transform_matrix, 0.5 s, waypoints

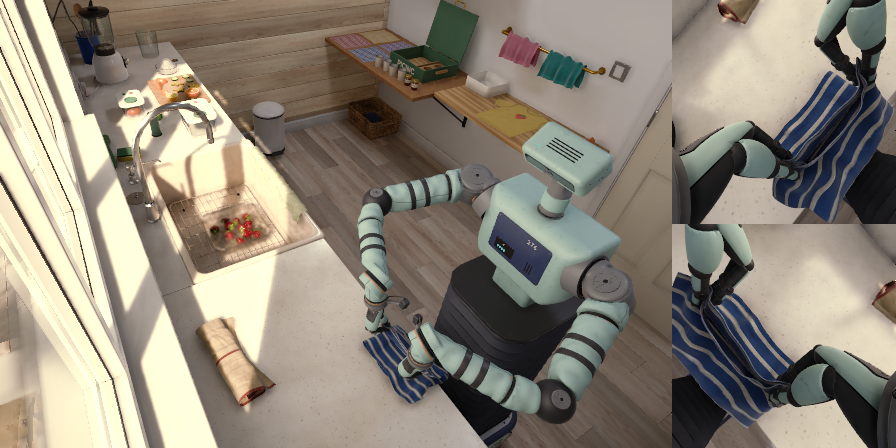R 443 -67 999, -64 1 -76, 76 15 -64, 0, tips 12 33 106, 18 43 106, 5 44 106. L 441 80 999, -64 -4 -76, -76 12 64, 0, tips 12 -32 106, 19 -42 106, 1 -41 106. Base. Camera 985 482 2063, -40 -63 -67, -87 49 6
right matrix: -0.104 0.758 -0.644 0.443 0.989 0.146 0.012 -0.067 0.103 -0.636 -0.765 0.999; gripper: 0.000; thumb: 0.012 0.033 0.106; index: 0.018 0.043 0.106; middle: 0.005 0.044 0.106
left matrix: -0.071 -0.762 -0.644 0.441 -0.992 0.124 -0.037 0.080 0.108 0.636 -0.764 0.999; gripper: 0.000; thumb: 0.012 -0.032 0.106; index: 0.019 -0.042 0.106; middle: 0.001 -0.041 0.106
base: 0.000 0.000 0.000

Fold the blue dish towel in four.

right matrix: -0.098 0.755 -0.648 0.447 0.990 0.141 0.015 -0.067 0.103 -0.640 -0.761 0.997; thumb: 0.015 0.059 0.095; index: 0.016 0.026 0.098; middle: 0.004 0.036 0.102
left matrix: -0.070 -0.759 -0.648 0.444 -0.992 0.122 -0.037 0.081 0.107 0.640 -0.761 0.996; thumb: 0.016 -0.062 0.095; index: 0.016 -0.025 0.097; middle: 0.004 -0.032 0.101
